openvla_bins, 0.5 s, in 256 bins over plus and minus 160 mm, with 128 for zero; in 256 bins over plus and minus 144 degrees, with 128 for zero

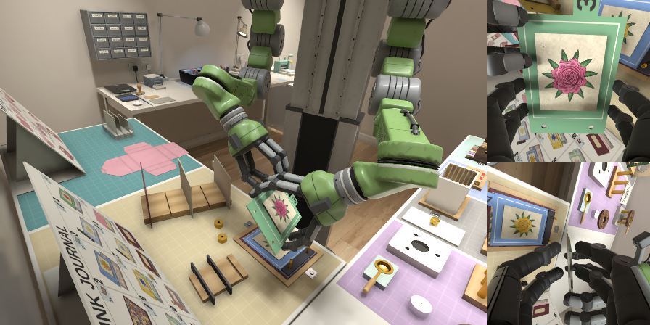R 67 43 597, 54 84 0, 68 -44 -59, 16, tips 18 -16 146, 18 16 147, -18 16 146, -18 -15 146. L 63 106 540, -70 41 59, 52 86 2, 105, tips 18 61 147, 18 -60 147, -18 -60 147, -18 60 147. Base. Camera 518, 5 -87 -49

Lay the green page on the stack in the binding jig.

121 118 128 128 128 128 34 128 128 128 128 128 128 128 128 128 128 127 129 129 130 128 128 128 128 181 128 128 128 128 128 128 128 128 128 128 128 128 128 128 128
